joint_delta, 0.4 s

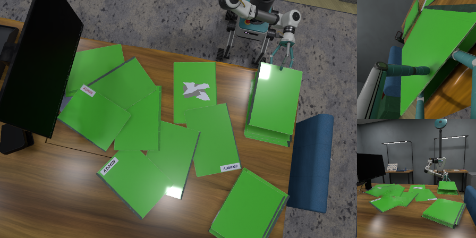R joints 73 11 -112 101 -15 -93 -69, 669 119 86, 97 4 -22, -22 0 -98, 62, tips 0 22 184, 35 29 200, -34 30 200. Torso joints 261. Base. Camera 1399 -301 1418, -24 -5 -97, -23 97 1

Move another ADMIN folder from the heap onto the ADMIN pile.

R485501473467479533533499t500513491i498490499m500489500 B500500500
